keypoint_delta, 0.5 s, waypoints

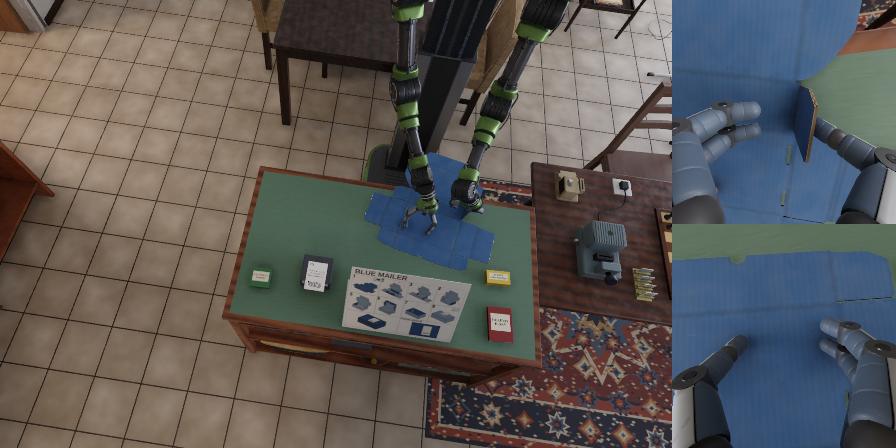R 433 1774 826, -26 81 -52, -93 -7 35, 76, tips 0 -47 146, 12 46 147, -12 46 146. L 630 1745 911, 0 96 29, 94 9 -33, 44, tips 0 31 130, 12 -30 131, -12 -30 131. Base. Camera 1797, 5 90 43, 100 -5 0

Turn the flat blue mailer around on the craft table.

R499514503506503501497502503t500492500i500500500m500486502 L500504493495499503504500500t500498499i500500500m500500500 B500500500
